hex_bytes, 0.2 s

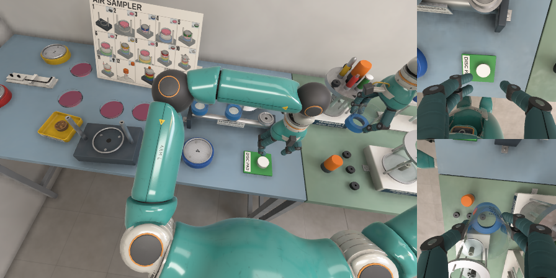R 485 456 362, 1 100 0, -1 0 100, 50, tips 0 -34 145, 12 34 146, -12 32 146. L 243 553 300, 0 100 0, 100 0 -10, 47, tips 0 33 145, 12 -32 147, -12 -32 147. Base. Camera 658, 6 86 51, 100 -7 0

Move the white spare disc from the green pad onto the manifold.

800800800800800800B7E8008008008008008008008008007F97CA8E78008008009858008148008007E18018007E8801800800800
